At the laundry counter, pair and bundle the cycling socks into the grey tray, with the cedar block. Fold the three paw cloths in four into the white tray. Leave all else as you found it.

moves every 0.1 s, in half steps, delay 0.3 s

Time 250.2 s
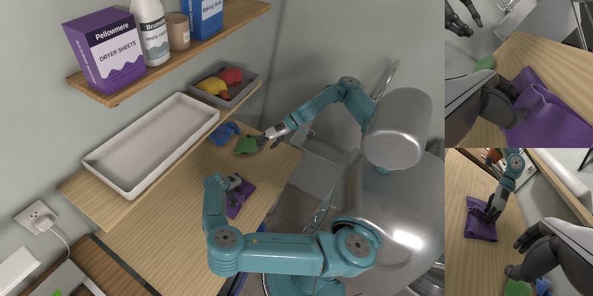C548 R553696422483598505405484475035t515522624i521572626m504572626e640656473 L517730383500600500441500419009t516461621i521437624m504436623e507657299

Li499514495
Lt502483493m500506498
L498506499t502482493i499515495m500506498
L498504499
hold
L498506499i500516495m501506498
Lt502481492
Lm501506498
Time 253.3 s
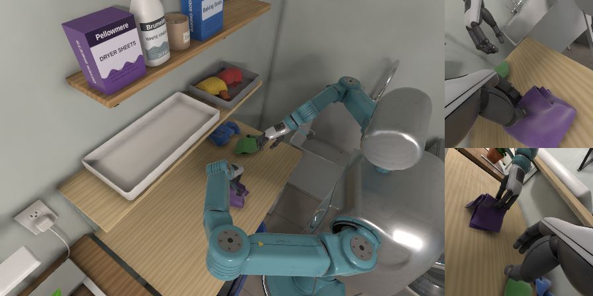C548 R553696422483598505405484475035t515522624i521572626m504572626e640656473 L517708383496600502447500415004t515460623i520441625m504442625e508644294

Re498500499 L502460501504474498500e510464482
L500460500504472498500e512460486
L502460501504472498500
L502460501504472498500
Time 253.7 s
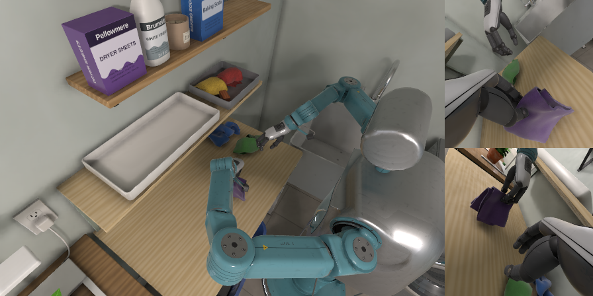C548 R553696422483598505405484475035t515522624i521572626m504572626e640656473 L517700383496600504461502408004t515460623i520441625m504442625e509639290

L500460500504472498500
L499460502504472498500
L499460502504472498500
L502460501504472498500e519458493
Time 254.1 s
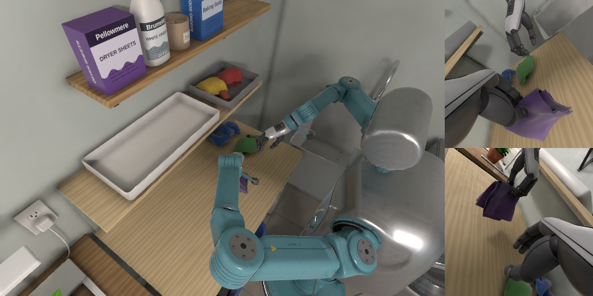C548 R553696422483598505405484475035t515522624i521572626m504572626e640656473 L517691383496600506481505402004t514460623i520442625m504441625e511631287

L502460501504472498500
L502460501504472498500
L500460500504472498500
L500460500504470498500
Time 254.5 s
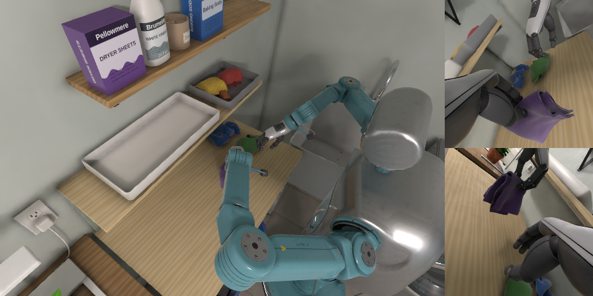C548 R553696422483598505404484475035t515522624i521572626m504572626e640656473 L517682383496600509502509400003t513460623i520442625m504441625e515623285

L500460500503470500500
L502460501503472500500
L500458503504472498500
L499456502506472500500e510486501
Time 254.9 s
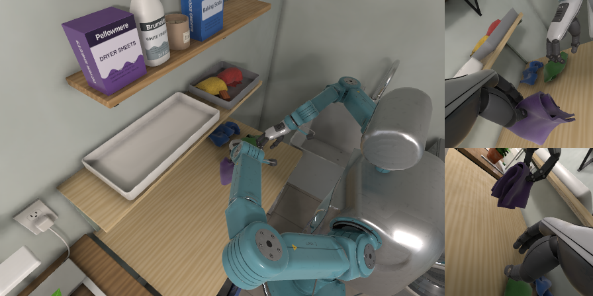C548 R553696422483598505404484475035t515522624i521572626m504572626e640656473 L517674384495599510524511404003t512460623i520443625m504441625e519616284

L499452502504474501500
L497450503504474501500
L498446506505474504500e515476510
L498444506506474505500e511482512
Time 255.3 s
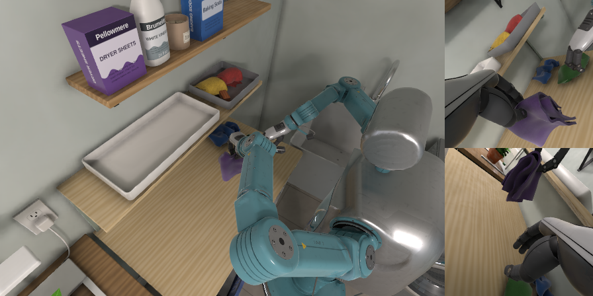C548 R553696422483598505404484475035t515522624i521572626m504572626e640656473 L517664384493599513543514411003t511460623i520443625m504441625e522611284

L496446505505474504500e514480514
L496446505505474504500
L498444506505474507500e519476518
L498444506505476507500e510484522
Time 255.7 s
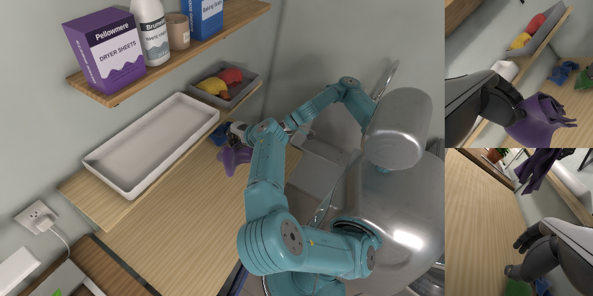C548 R553696422483598505405484475035t515522624i521572626m504572626e640656473 L516653385488598514559519422003t511460623i520443625m504441626e525607286

L496450505505478504500e503492521
L495458503503480503500i500515494e502496520
L497470503503486503500
L500482503502492501500m500510496
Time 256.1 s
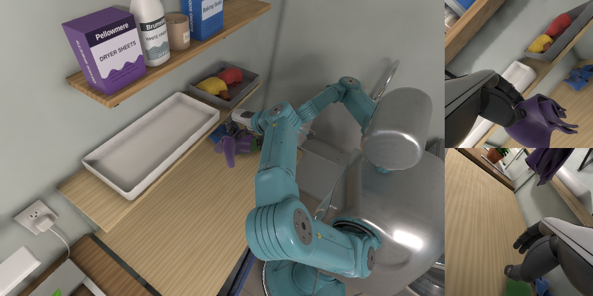C548 R553696422483598505405484475035t515522624i521572626m504572626e640656473 L515641386482597515572524435003t510460622i520443625m504441626e528602290

L500490500
Lt507478491
Li499515494
hold
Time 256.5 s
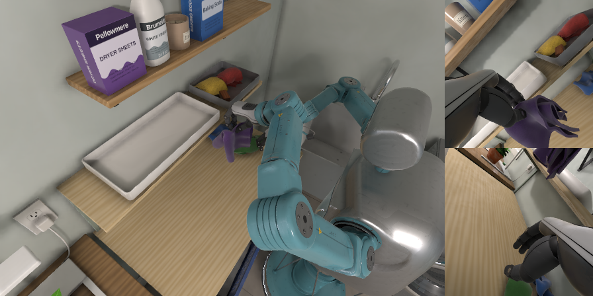C548 R553696422483598505404484475035t515522624i521572626m504572626e640656473 L515635387480597515577525442002t510460623i521444625m504441626e529601293

hold
Lt508477490i499515493
hold
hold
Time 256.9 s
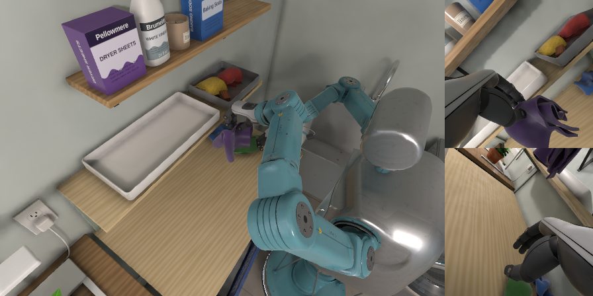C548 R553696422483598505405484475035t515522624i521572626m504572626e640656473 L515635387479597515577525442002t510460623i521444625m504441626e529601293

hold
hold
hold
hold
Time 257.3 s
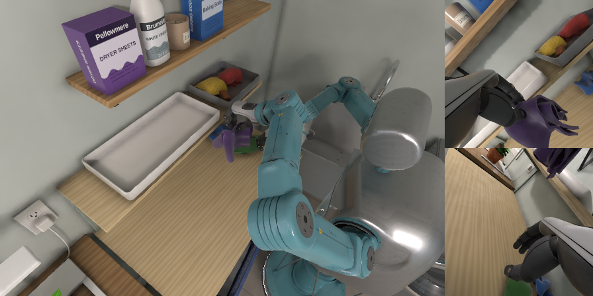C548 R553696422483598505404484475035t515522624i521572626m504572626e640656473 L515635387479597515577525442002t510460623i520444625m504441626e529601293

hold
hold
hold
hold
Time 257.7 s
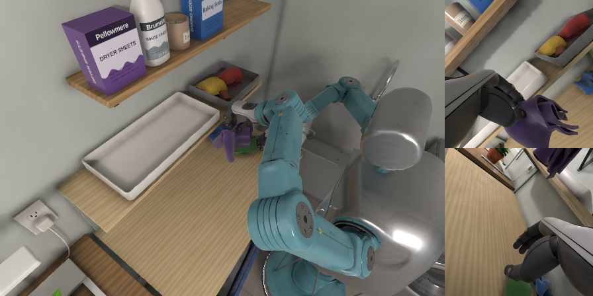C548 R553696422483598505404484475035t515522624i521572626m504572626e640656473 L515635387479597515577525442002t510460623i520444625m504441626e529601293

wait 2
L496500505
L491500508
L482500511500498500500
L476502516
L469502521
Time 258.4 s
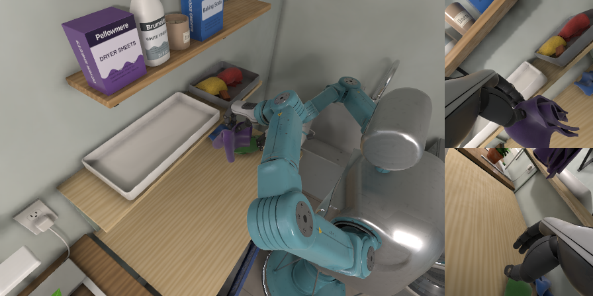C548 R553696422483598505404484475035t515522624i521572626m504572626e640656473 L514635387479597515577525442002t510460623i520444625m504441626e529601293

L465500523502500501500
L464500524
L464500524
L464500524
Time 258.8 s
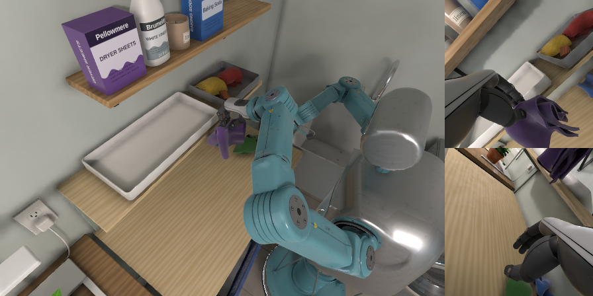C548 R553696422483598505404484475035t515522624i521572626m504572626e640656473 L509635391480597515578525443002t510460623i520444625m504441626e528602296

L464500524502498501500e498502524
L464500524
L465500523
L464500524
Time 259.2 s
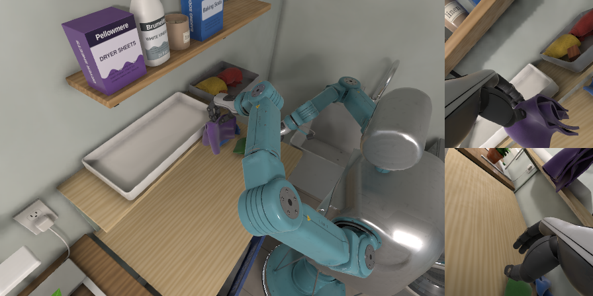C548 R553696422483598505404484475035t515522624i521572626m504572626e640656473 L500635396479597515578526443002t510460623i520444625m504441626e526604301

L464500524
L466502524500498500500
L466502521
L469504521502498501500
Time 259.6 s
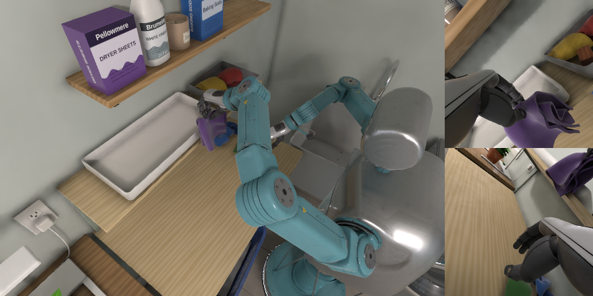C548 R553696422483598505404484475035t515522624i521572626m504572626e640656473 L493635402479597515578526443002t510460623i520444625m504441626e525606306

L470506519
L470508519500498503500e502506523
L470506519500496503500
L473506519
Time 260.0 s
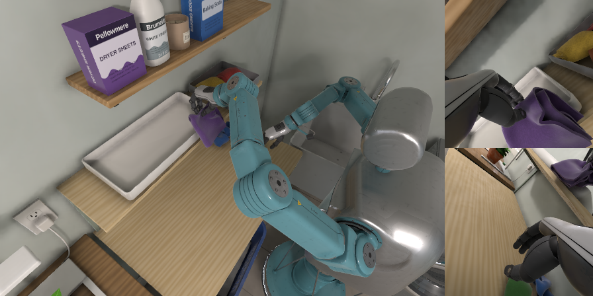C548 R553696422483598505404484475035t515522624i521572626m504572626e640656473 L486636406479597515579526444002t510460623i520444625m504441626e524608312

L472508518502498501500
L472508518
L472510518502498501500
L473510519
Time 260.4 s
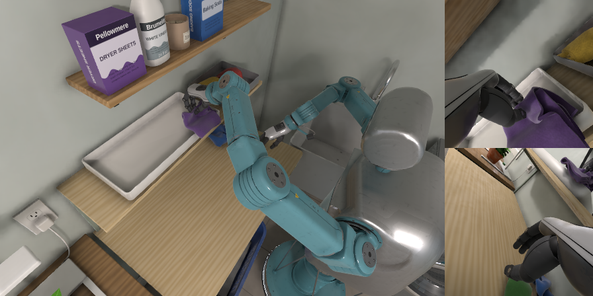C548 R553696422483598505404484475035t515522624i521572626m504572626e640656473 L480637410478596515580527446002t510460623i520444625m504441626e524610318

L473514519
L474514518
L473516516
L474514518
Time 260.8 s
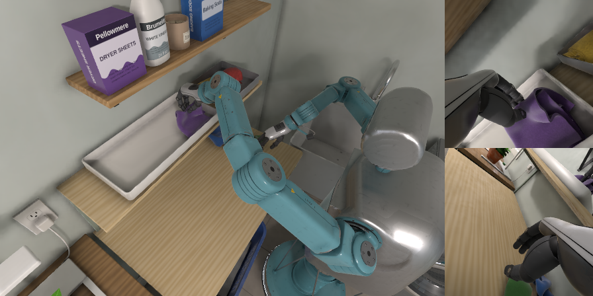C548 R553696422483598505404484475035t515522624i521572626m504572626e640656473 L473639414477596515580527447002t510460623i520444625m504441626e524614324

L476516516
L477516515
L477514515
L479514516500500500500
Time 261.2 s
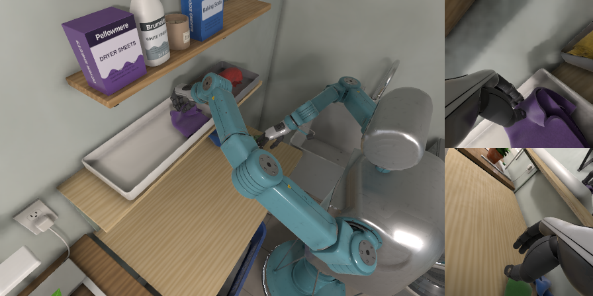C548 R553696422483598505404484475035t515522624i521572626m504572626e640656473 L468643418477596515580527447002t510460623i520444625m504441626e524618330

L480514514
L482512511498500499500
L487512510
L491510508
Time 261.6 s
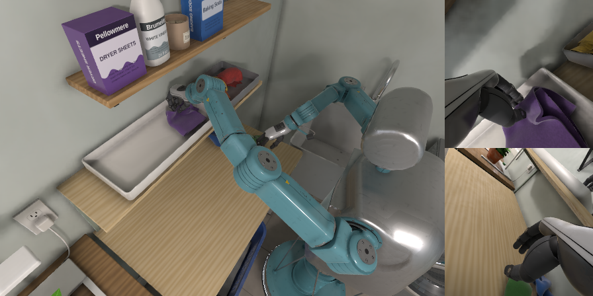C548 R553696422483598505404484475035t515522624i521572626m504572626e640656473 L463646421478596515580527447002t510460623i520444625m504441626e525623336

L493508505
hold
hold
hold
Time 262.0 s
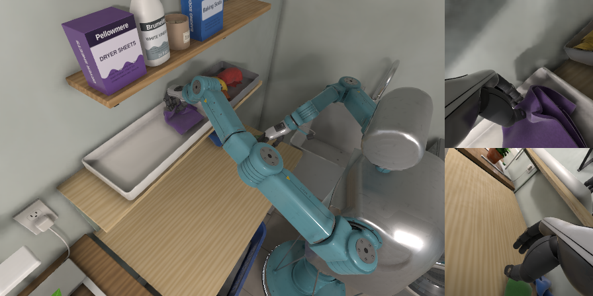C548 R553696422483598505404484475035t515522624i521572626m504572626e640656473 L461647423478597514580526446002t510460623i520444625m504441626e528627343

L499500502502500501500
L500496500502500504500
L503492497505498507500
L505486494508498509500
L509480492508500512500e486468454
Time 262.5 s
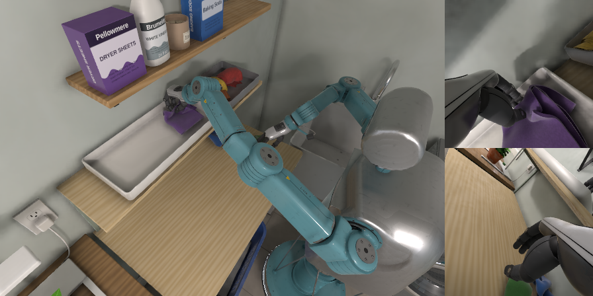C548 R553696422483598505405484475035t515522624i521572626m504572626e640656473 L460647423477596515580527447002t510460623i520444625m504441626e528627343

L512478492510502513500m501511495
L511478491511500515500
L511478491511500515500
L511476491510500513500
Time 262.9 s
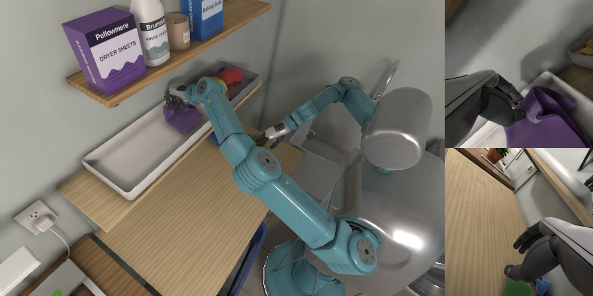C548 R553696422483598505404484475035t515522624i521572626m504572626e640656473 L462644422470593520578536448002t510460623i520444625m504441626e524622335

L512474492510500513500
L511474491508500515500
L509474492510502516500
L508474491511500515500
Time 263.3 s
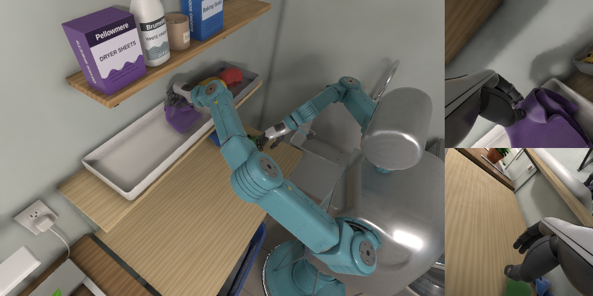C548 R553696422483598505405484475035t515522624i521572626m504572626e640656473 L464639420460588527573548452002t510460623i520444625m504440626e523617326

L506474492510500513500e504484480
L506476492508500512500
L507478495507500511500
L504486495506500508500
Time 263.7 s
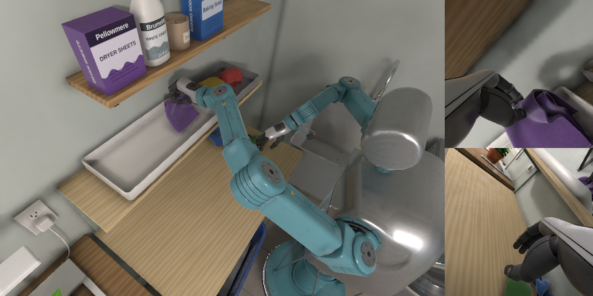C548 R553696422483598505405484475035t515522624i521572626m504572626e640656473 L465633418450580533567559456002t510459623i520444625m504440626e523614321

L503490497503500505500
hold
Lt508478491
hold
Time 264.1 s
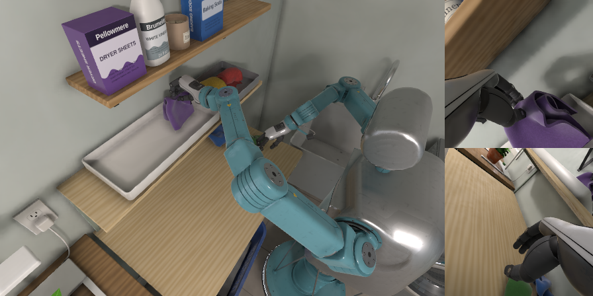C548 R553696422483598505405484475035t515522624i521572626m504572626e640656473 L466629417445575537562566459002t510459623i520444625m504440626e523611318

hold
L500500500502500501500
hold
hold
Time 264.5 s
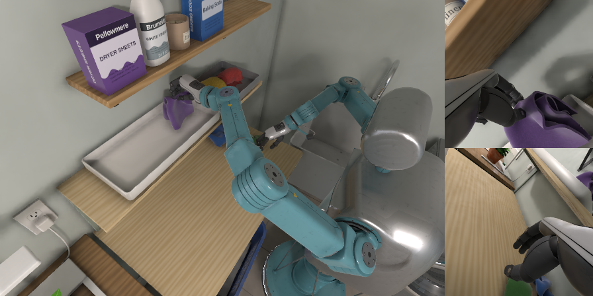C548 R553696422483598505404484475035t515522624i521572626m504572626e640656473 L466628417445575537562566458002t510459623i520444625m504440626e523611317

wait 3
L504498498
L511496493
L519492487
L526490482
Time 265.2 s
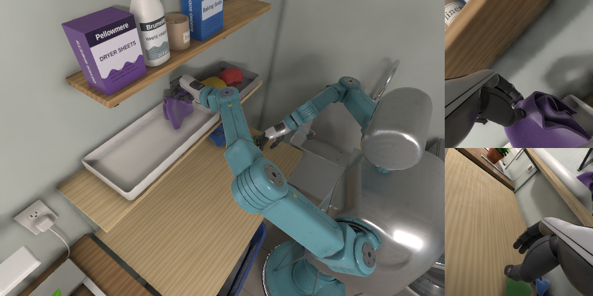C548 R553696422483598505405484475035t515522624i521572626m504572626e640656473 L466628417444574537562567459002t510459623i520444625m504440626e523611317

L532488478e509480474
L538486474
L540486471
L539486473
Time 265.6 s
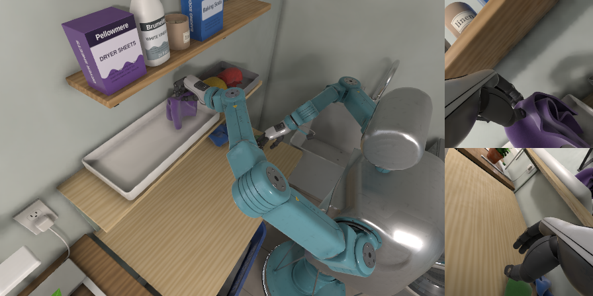C548 R553696422483598505405484475035t515522624i521572626m504572626e640656473 L471627414444574537562567459002t510459623i520444625m504440626e523610314

L540486474
L543488474500502500500e512482468
L543492471498506499500e510484464
L544498469497508497500e507490458
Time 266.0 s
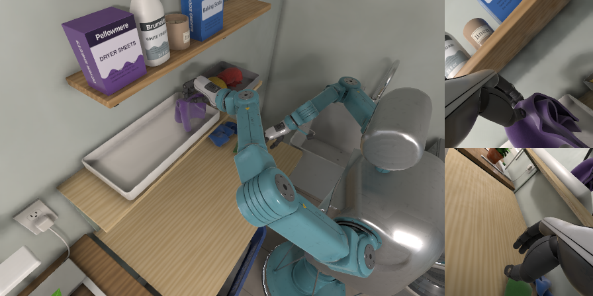C548 R553696422483598505405484475035t515522624i521572626m504572626e640656473 L479624408444574537562567459002t510459623i520444625m504440626e525606307

L547504466498512496500e504496456
L550510466498516496500e502500449
L551512467497516497500
L551514467495516496500e492516454
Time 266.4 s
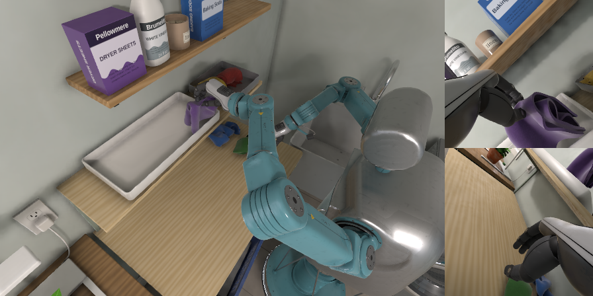C548 R553696422483598505405484475035t515522624i521572626m504572626e640656473 L489622402447575539560566455002t510459623i520444625m504440626e527603300

L550514469495518496500i500516493e485526453
L544516469497520497500
L539522473498522496500
L532530480498524496500
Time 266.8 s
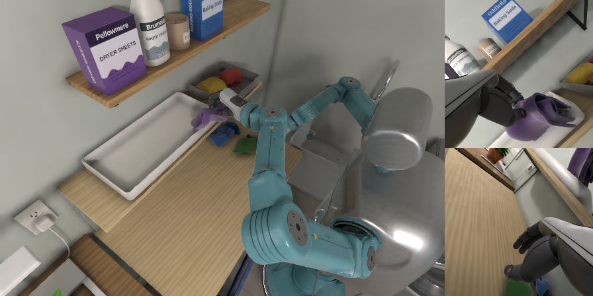C548 R553696422483598505405484475035t515522624i521572626m504572626e640656473 L501625395453577544556564447002t510459623i520444625m504440626e527604289

L522538487498526499500t506477490
L514544493500528500500
L510548495501530498500
L510548495501530498500e488542468
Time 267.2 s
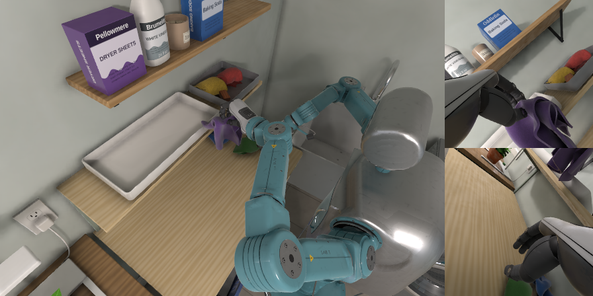C548 R553696422482598505405484475035t515522624i521572626m504572626e640656473 L509631390463578550547562437002t512460623i523444625m504441626e524610280

L510548495502530501500e491538471
L510548495502530501500
L510550495500530500500
L508550496500530500500
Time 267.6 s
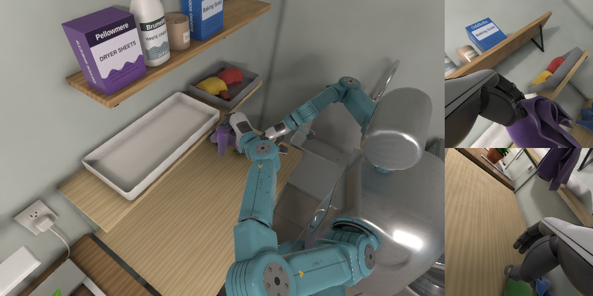C548 R553696422483598505404484475035t515522624i521572626m504572626e640656473 L512641389474578557532563429002t513460623i523444625m504441626e520619273

L508548496501530498500
L508548496501530498500
L508548496502530501500
L510548498502530501500
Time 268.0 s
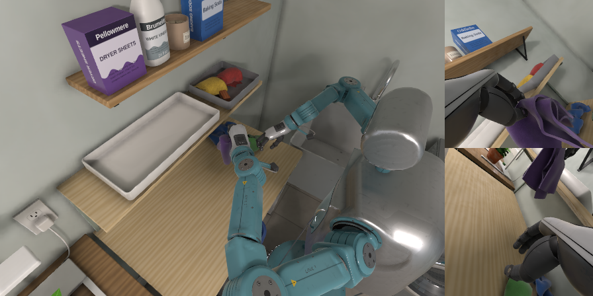C548 R553696422483598505404484475035t515522624i521572626m504572626e640656473 L514651389487578562515563424002t513460623i523444625m504441626e519627268

L510548498503530500500
L510548498501530498500e496484523
L510550498500530500500
L508554499500528500500
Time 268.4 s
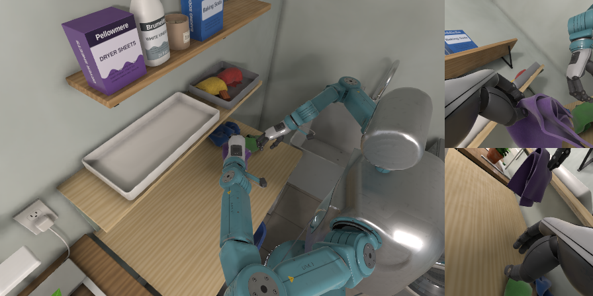C548 R553696422483598505404484475035t515522624i521572626m504572626e640656473 L517662388501577564498564423002t514460623i523444625m504441626e518627268

L509556502504526498500e476536525
L507558504505526497500e472556524
L505562507505524497500e472562526
L505564510505524497500e474556530
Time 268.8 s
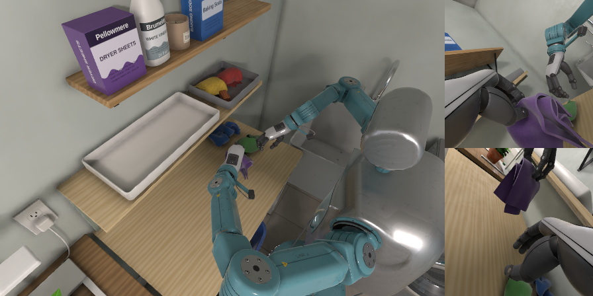C548 R553696422483598505404484475035t515522624i521572626m504572626e640656473 L519673388515576563482565426002t515460623i523444625m504441626e517626274

L506562508507524498500e480558533
L506562508507522498500e483554535
L506556508507520498500e487542536
L505548507504516498500e490534536
